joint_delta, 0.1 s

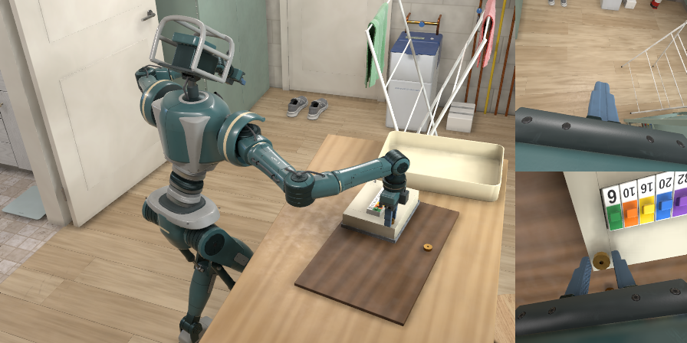R joints 97 111 -93 86 -92 94 -128, 223 -668 85, 0 1 -100, 97 23 0, 33. L joints 79 67 -75 106 53 -62 -128, 586 352 154, 73 6 -68, 10 -99 2, 0. Torso joints 353. Base. Camera -1037 -1394 1173, 59 61 -53, 70 -72 -5

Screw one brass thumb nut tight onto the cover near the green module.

R498501504500501501555483 L502500501500502498499500 T498
